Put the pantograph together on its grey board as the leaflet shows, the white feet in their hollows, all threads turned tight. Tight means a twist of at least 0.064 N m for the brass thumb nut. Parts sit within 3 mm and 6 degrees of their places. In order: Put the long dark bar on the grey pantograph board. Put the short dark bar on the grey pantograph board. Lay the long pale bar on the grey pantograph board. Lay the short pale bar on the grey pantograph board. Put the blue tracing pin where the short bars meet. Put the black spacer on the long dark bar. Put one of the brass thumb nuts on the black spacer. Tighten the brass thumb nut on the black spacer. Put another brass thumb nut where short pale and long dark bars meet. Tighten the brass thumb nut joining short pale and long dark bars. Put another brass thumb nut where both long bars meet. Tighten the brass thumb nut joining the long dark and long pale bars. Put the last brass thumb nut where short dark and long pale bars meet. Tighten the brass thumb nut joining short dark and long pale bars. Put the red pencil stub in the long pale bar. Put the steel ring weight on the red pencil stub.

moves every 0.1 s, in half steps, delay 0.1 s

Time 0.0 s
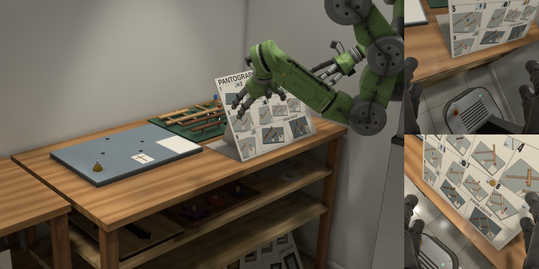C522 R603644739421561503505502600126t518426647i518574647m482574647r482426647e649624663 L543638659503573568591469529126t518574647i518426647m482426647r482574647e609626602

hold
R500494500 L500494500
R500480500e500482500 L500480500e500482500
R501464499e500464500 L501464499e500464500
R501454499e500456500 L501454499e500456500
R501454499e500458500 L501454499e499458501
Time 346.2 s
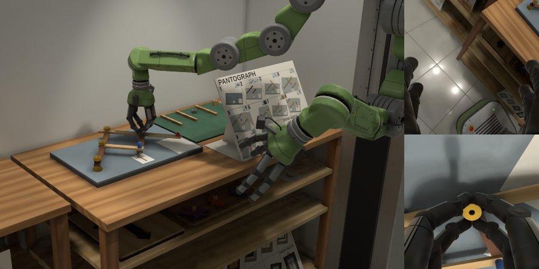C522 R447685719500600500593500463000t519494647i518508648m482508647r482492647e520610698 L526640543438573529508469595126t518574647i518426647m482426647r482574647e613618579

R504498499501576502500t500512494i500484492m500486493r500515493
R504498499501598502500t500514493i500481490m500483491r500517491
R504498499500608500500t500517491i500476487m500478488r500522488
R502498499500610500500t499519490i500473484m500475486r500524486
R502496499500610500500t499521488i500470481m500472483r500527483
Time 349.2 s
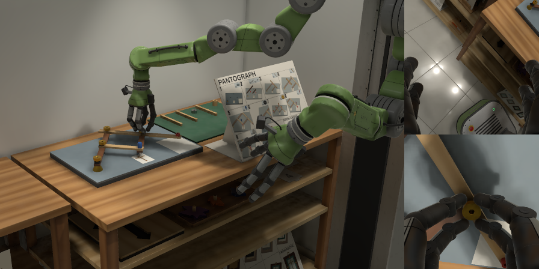C522 R447685719500600500558500582012t518485646i518513646m482513646r482487646e517596698 L526640543438573529508469595126t518574647i518426647m482426647r482574647e613618579

hold
R502498499500498500500m500501500
R504496499500484500500
R504496499500466500500
R502496499500438500500
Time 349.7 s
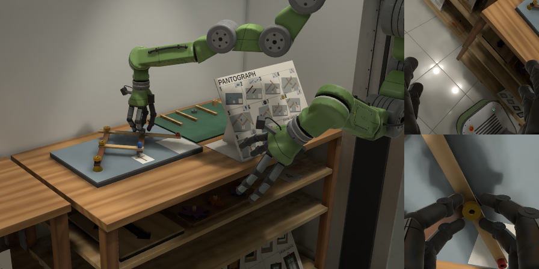C522 R447685719500600500550500587018t519483647i518517646m482517646r482483647e517596698 L526640543438573529508469595126t518574647i518426647m482426647r482574647e613618579

R502496499500412500500
R502498499500400500500
R504500499500398500500
R502498499500400500500
R504498499500398500500
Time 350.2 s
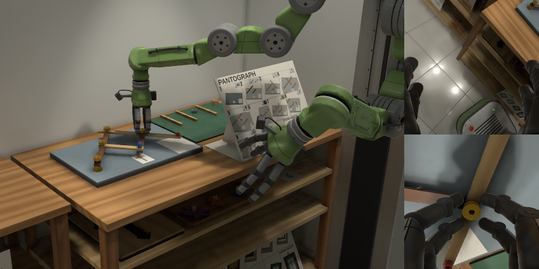C522 R447685719500600500468500595018t519483647i518517646m482517646r482483647e518599698 L526640543438573529508469595126t518574647i518426647m482426647r482574647e613618579

R504498499500398500500
R504498501500398500500
R503496501500398500500
R502498499500398500500
R502498499500400500500
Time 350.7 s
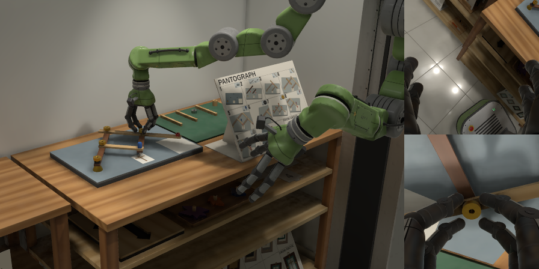C522 R447685719500600500404500527018t519483647i518517646m482517646r482483647e519602698 L526640543438573529508469595126t518574647i518426647m482426647r482574647e613618579

R502498499500398500500
R504498499500398500500
R502496499500398500500
R502498499500400500500
R502496499500400500500
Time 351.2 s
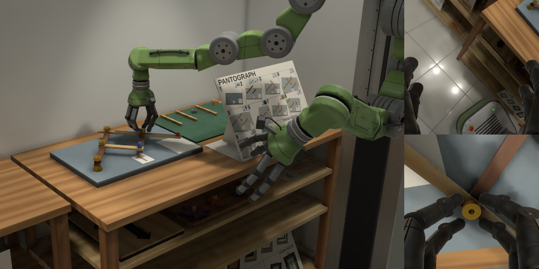C522 R447685719500600500423500436018t519483647i518517646m482517646r482483647e519605698 L526640543438573529508469595126t518574647i518426647m482426647r482574647e613618579

R504498499500398500500
R502498499500398500500
R502498499500398500500
R502496499500398500500
R504498499500398500500
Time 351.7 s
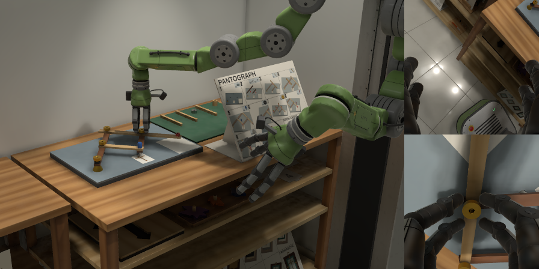C522 R447685719500600500509500400018t519483647i518517646m482517646r482483647e520608698 L526640543438573529508469595126t518574647i518426647m482426647r482574647e613618579

R504498499500398500500
R502498499500400500500
R502498499500402500500
R502498499500420500500
R502498499501442502500
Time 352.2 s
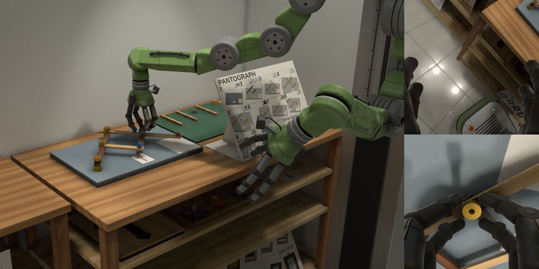C522 R447685719501600500586499449018t519483647i518517646m482517646r482483647e520610698 L526640543438573529508469595126t518574647i518426647m482426647r482574647e613618579

R502496499501470502500
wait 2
R504498499500500500500
hold
R504500499
R504502501t500503500i500498500m500497500r500503500
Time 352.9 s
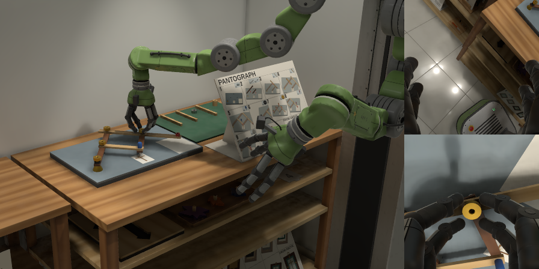C522 R447685719500600500594500466018t519483647i518517646m482517646r482483647e520611697 L526640543438573529508469595126t518574647i518426647m482426647r482574647e613618579

Rt500505500i500496500m500495500r500505500
Rt500505500i500496500r500505500
Rt500505500i500496500m500495500r500505500
Rt500505500i500496500m500495500r500506500
Rt500505500i500496500m500495500
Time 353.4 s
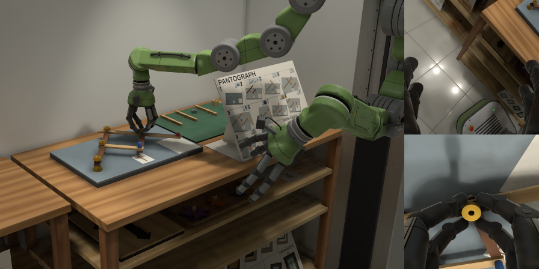C522 R447685719500600500594500466008t519489647i518513646m482511647r482489647e521611697 L526640543438573529508469595126t518574647i518426647m482426647r482574647e613618579

Rt500505500i500496500m500495500r500506500
Rt500504500i500495500m500495500r500505500
R504498499500504500500i500495500
R504498499500524500500i500495500r500503499
R504498499500548500500t500506497i500493497m500492496r500509496
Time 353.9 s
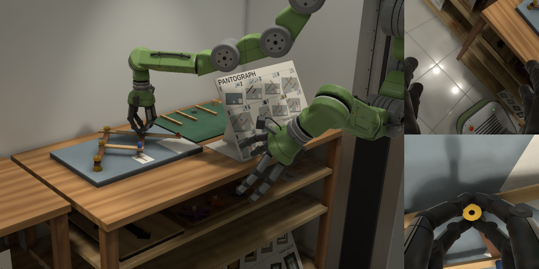C522 R447685719500600500593500463000t519494647i518508647m482507648r482493648e521611697 L526640543438573529508469595126t518574647i518426647m482426647r482574647e613618579

R502498499500576500500t500511494i500487493m500484492r500516492
R502498499500596500500t500515492i500482490m500479489r500521489
R502498499500606500500t500519489i500475485m500472484r500528483
R504496499500608500500t500521488i500472483m500470481r500530481
R504496499501608502500t499523486i500469480m500467478r500533478
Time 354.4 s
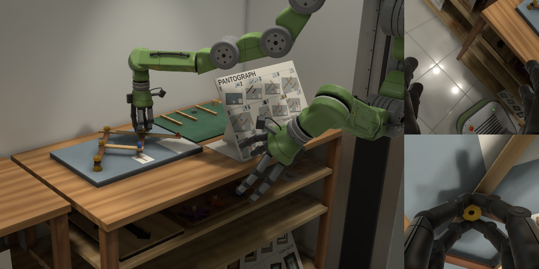C522 R447686719500600500536500407000t519496646i518506646m482505647r482495647e520609698 L526640543438573529508469595126t518574647i518426647m482426647r482574647e613618579

R502496499501610502500t499525484i500466477m500465475r500535474
R502496499500610500500r500535475
R502496499500610500500t500524485
R503496501500608500500
R503498501500608500500
